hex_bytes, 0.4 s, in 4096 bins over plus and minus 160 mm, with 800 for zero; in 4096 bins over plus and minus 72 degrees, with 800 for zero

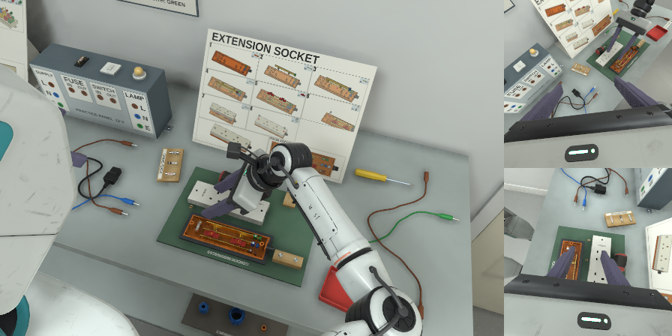R -63 751 508, -57 80 19, 32 0 95, 64. L -332 555 517, 55 76 34, 52 1 -85, 128. Camera 821, 2 78 63, 100 -3 0

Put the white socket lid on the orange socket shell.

6E39B98157F57E48117FD800800800800800800000
